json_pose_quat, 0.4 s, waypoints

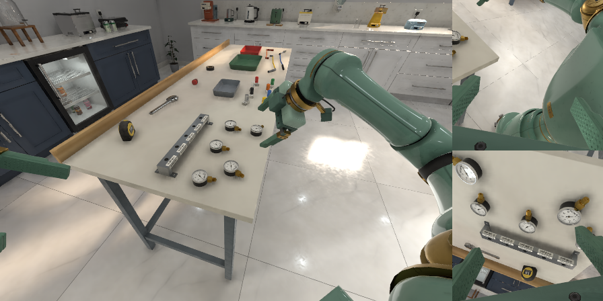R 510 -332 168, 55 21 -81, -79 43 -43, 110. L 386 111 268, -30 -84 -46, -95 22 24, 110. Camera 170 -38 453, 67 -34 -66, -45 -89 0
{"right": {"position": [0.510, -0.332, 0.168], "rotation": [0.304, -0.528, 0.790, -0.070], "gripper": 0.110}, "left": {"position": [0.386, 0.111, 0.268], "rotation": [0.463, 0.579, -0.628, 0.239], "gripper": 0.110}}

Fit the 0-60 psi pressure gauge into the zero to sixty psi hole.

{"right": {"position": [0.540, -0.323, 0.152], "rotation": [0.307, -0.237, 0.922, 0.000]}}
